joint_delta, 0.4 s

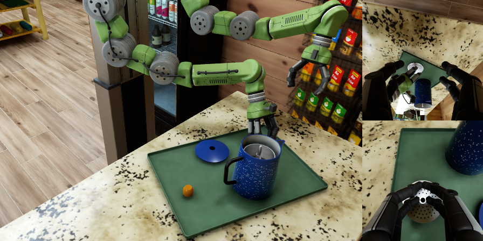R joints -34 11 47 41 122 95 -61, 634 28 38, 53 -22 -82, -38 -92 0, 0, tips 18 -6 146, 18 5 146, -18 14 146, -18 -13 146. L joints 10 37 45 33 138 152 -60, 648 215 191, 3 -34 -94, 100 8 0, 77, tips 18 47 147, 18 -46 147, -18 -46 147, -18 46 147. Torso joints 827. Base. Camera 962 -796 730, -54 60 -59, 74 68 2

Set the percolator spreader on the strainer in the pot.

R500497509503496510492501t500500499i500498499m500495499r500505498 L500500500500500500500501t500500499i500499499m500499499r500501499 B500500500
